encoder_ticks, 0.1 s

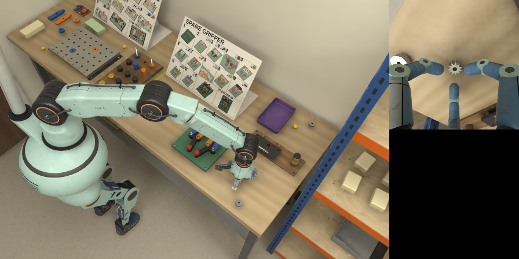R joints 62 66 53 7 59 -82, 290 -598 21, -1 1 -100, 96 27 0, 37, tips 0 -27 132, 23 14 133, -23 13 133. Torso joints 286. Base. Camera -306 -857 1322, 43 35 -83, 64 -77 0
2754,2802,2645,2131,2715,1119,37,0,-27,132,23,14,133,-23,13,133,286,0,0,2048

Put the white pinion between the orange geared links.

2753,2805,2646,2131,2709,1118,37,0,-27,133,22,13,132,-22,13,132,286,0,0,2048
